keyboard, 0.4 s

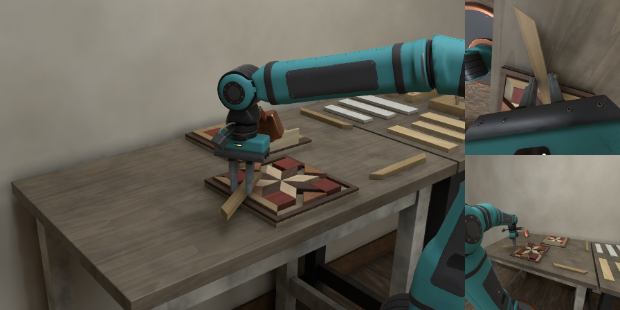R 20 545 1141, -1 100 0, -94 -1 35, 22. Base. Camera 615, 0 38 92, 100 0 0

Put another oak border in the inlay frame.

> d98 f1 w11 e16 x22
